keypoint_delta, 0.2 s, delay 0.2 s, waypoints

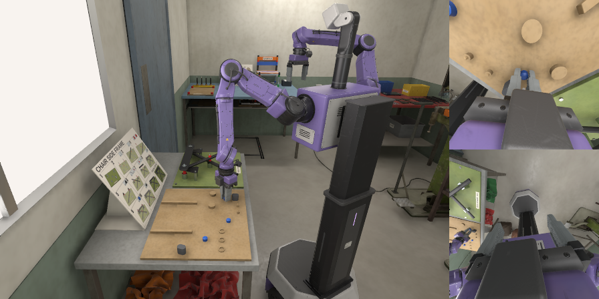R 388 238 1455, 0 100 0, 88 0 47, 94. L 10 677 980, 0 100 0, -64 0 77, 17. Base. Camera 702, 0 41 91, 100 -1 0

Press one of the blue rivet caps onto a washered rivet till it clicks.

R500500500 L497486502511500488490500513 B500500500
